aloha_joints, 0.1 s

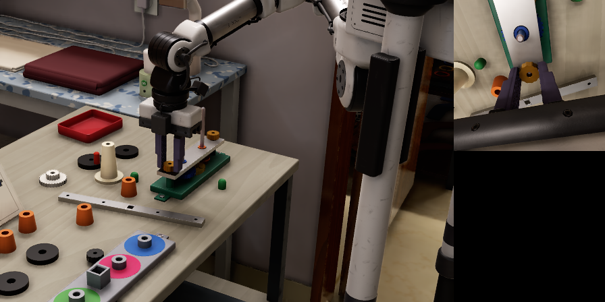R joints 41 106 -100 130 -84 72 157, 584 137 66, 0 0 -100, -95 -32 0, 24. Torso joints 623. Base. Camera -397 1015 716, 62 -66 -43, -71 -70 4
[0.724, 1.843, -1.746, 2.262, -1.464, 1.263, 2.744, 0.22, 0.623, 0.000, 0.000, 0.000]

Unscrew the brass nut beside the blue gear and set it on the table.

[0.727, 1.841, -1.744, 2.265, -1.469, 1.262, 2.694, 0.00, 0.623, 0.000, 0.000, 0.000]
